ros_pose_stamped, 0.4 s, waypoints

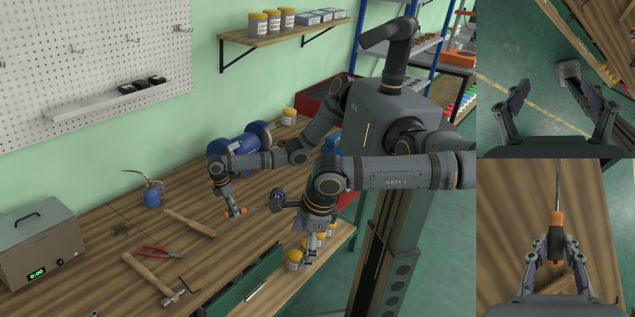R 463 -259 934, -32 10 -94, -24 95 18, 31. L 430 351 1305, 8 -19 -98, -16 -97 17, 93. Camera 718 965 1931, -18 -84 -51, -98 20 3
right_pose: {position: {x: 0.4627, y: -0.2588, z: 0.9337}, orientation: {x: 0.136, y: -0.976, z: -0.072, w: 0.152}}
right_gripper: {position: 0.0310}
left_pose: {position: {x: 0.4301, y: 0.3508, z: 1.3046}, orientation: {x: 0.992, y: -0.076, z: 0.048, w: 0.090}}
left_gripper: {position: 0.0925}

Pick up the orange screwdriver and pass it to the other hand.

right_pose: {position: {x: 0.4951, y: -0.1988, z: 0.9492}, orientation: {x: -0.036, y: -0.985, z: -0.087, w: 0.142}}
right_gripper: {position: 0.0006}
left_pose: {position: {x: 0.4604, y: 0.3403, z: 1.2028}, orientation: {x: 0.956, y: -0.178, z: 0.136, w: 0.190}}
left_gripper: {position: 0.0833}
